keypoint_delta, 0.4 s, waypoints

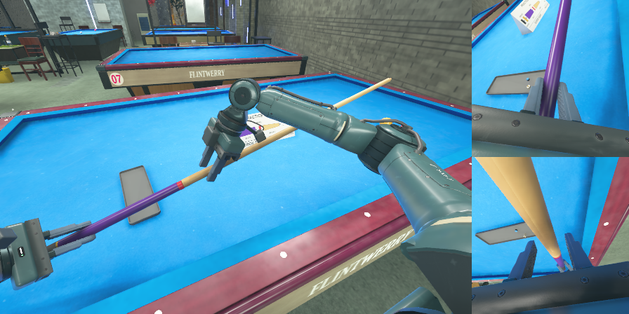R -72 323 391, -44 89 -11, 44 10 -89, 46. L -345 410 269, 54 42 73, 47 56 -68, 23. Base. Head -24 36. Camera 555, 0 59 81, 100 0 0

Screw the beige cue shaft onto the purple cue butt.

R513507474473467542479506556 L487487520512505474534540449 B500500500 E500500
